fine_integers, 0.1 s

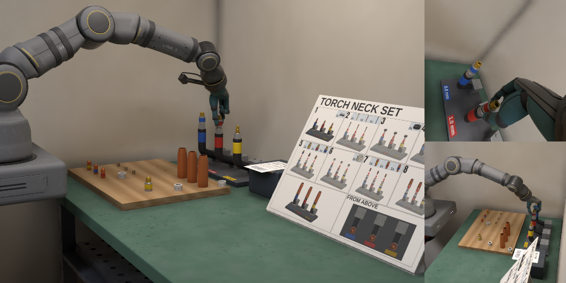R 679 99 162, 1 2 -100, 85 52 2, 12, tips 12 22 104, 14 57 105, 6 37 59. Base. Camera -169 -1265 396, 51 84 -18, 86 -52 1
67857,9905,16209,15342,27404,393,1250,1203,2191,10425,1410,5674,10535,581,3727,5923,0,0,0

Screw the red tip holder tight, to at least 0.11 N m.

67865,9906,16211,15344,27401,392,648,-77,2699,10433,2588,5168,10545,579,3722,5928,-17,-6,-3
